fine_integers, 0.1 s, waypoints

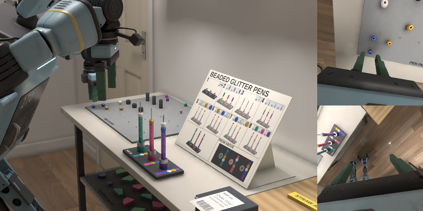R 424 -289 1134, 0 0 -100, 0 -100 0, 110. L 165 556 857, 0 0 -100, 57 -82 0, 31. Base. Camera 688 -1443 1454, -11 95 -30, 99 11 0
42424,-28854,113363,-31386,-8,-41,11000,16542,55581,85656,-29948,-9410,-93,3065,0,0,0

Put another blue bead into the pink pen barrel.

42450,-28755,113344,-31409,8,0,11000,16530,55581,82954,-30071,-9369,14,3065,-75,35,5
